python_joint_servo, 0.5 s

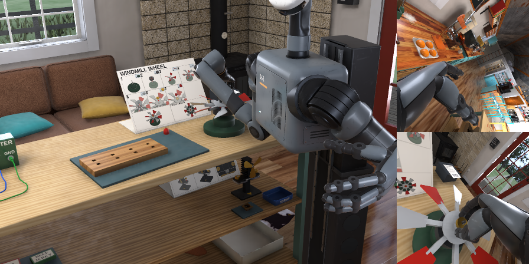R joints -12 18 63 117 -18 -114 62, 72 -669 155, 0 0 -100, -71 -70 0, 27, tips 17 25 123, 26 69 124, 6 70 125, -14 43 56. L joints -44 17 83 124 -70 65 -117, 235 530 408, 89 -45 -1, -42 -84 34, 96, tips 17 13 122, 29 -106 124, 6 -107 125, -18 -107 121. Torso joints 679. Base. Camera 623 1163 772, -21 -90 -38, -97 24 -3
right.servo_j([-0.213, 0.310, 1.102, 2.046, -0.308, -1.991, 1.079])
right.gripper.move(0.027)
right.move_thumb(0.017, 0.025, 0.123)
right.move_index(0.026, 0.069, 0.124)
right.move_middle(0.006, 0.070, 0.125)
right.move_ring(-0.014, 0.043, 0.056)
left.servo_j([-0.763, 0.294, 1.441, 2.167, -1.229, 1.126, -2.041])
left.gripper.move(0.096)
left.move_thumb(0.017, 0.013, 0.122)
left.move_index(0.029, -0.106, 0.124)
left.move_middle(0.006, -0.107, 0.125)
left.move_ring(-0.018, -0.107, 0.121)
torso.move(0.679)
base.move(0.000, 0.000, 0.000)

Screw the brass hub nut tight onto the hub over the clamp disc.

right.servo_j([-0.407, 0.192, 1.223, 2.243, 0.209, -1.666, 0.478])
right.gripper.move(0.038)
right.move_thumb(0.017, 0.020, 0.123)
right.move_index(0.026, 0.074, 0.124)
right.move_middle(0.006, 0.074, 0.125)
right.move_ring(-0.013, 0.041, 0.064)
left.servo_j([-0.763, 0.294, 1.441, 2.170, -1.231, 1.125, -2.038])
